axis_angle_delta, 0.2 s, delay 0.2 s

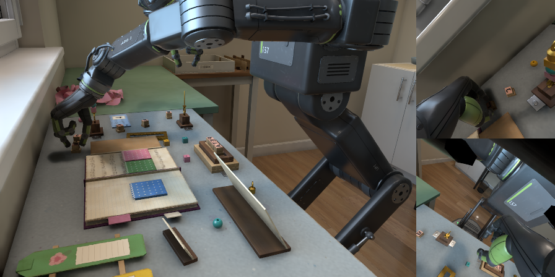R 305 -108 209, 1 1 -100, -100 2 -1, 15, tips 15 26 124, 15 68 125, 6 43 74, -10 40 66, -21 39 59. L 606 -66 29, -1 1 -100, -99 12 1, 9, tips 15 -29 124, 15 -63 126, 6 -43 74, -10 -41 65, -22 -39 59. Base. Camera 556 735 330, -33 -87 -36, -94 34 2

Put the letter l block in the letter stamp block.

right rotation: -1.00 -0.05 -0.06 0.1; gripper: 1.5; thumb: 0.0 0.0 0.0; index: -0.1 0.0 0.0; middle: 0.0 0.0 0.0; ring: 0.0 0.0 0.0; little: 0.0 0.0 0.0
left position: 0.0 0.0 -0.8; gripper: 0.0; thumb: 0.0 -0.3 0.0; index: 0.0 0.7 -0.1; middle: 0.0 0.0 0.0; ring: 0.0 0.0 0.0; little: 0.0 0.0 0.0
base: 0.0 0.0 0.0
